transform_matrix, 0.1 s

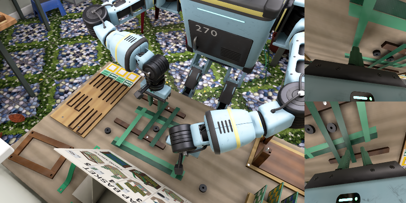R 406 -108 52, -1 -1 -100, -1 -100 1, 32. L 501 86 30, -39 -2 -92, 7 -100 -1, 0. Base. Camera 881 183 758, -53 -34 -78, -54 84 0
right matrix: 1.000 -0.006 -0.007 0.406 -0.006 -1.000 -0.006 -0.108 -0.007 0.006 -1.000 0.052; gripper: 0.032
left matrix: 0.918 0.071 -0.391 0.501 0.068 -0.997 -0.022 0.086 -0.392 -0.006 -0.920 0.030; gripper: 0.000
base: 0.000 0.000 0.000

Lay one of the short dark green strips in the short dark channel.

right matrix: 1.000 -0.005 -0.002 0.434 -0.005 -1.000 -0.001 -0.058 -0.002 0.001 -1.000 0.052
left matrix: 0.918 0.071 -0.390 0.501 0.067 -0.997 -0.023 0.086 -0.391 -0.005 -0.920 0.031
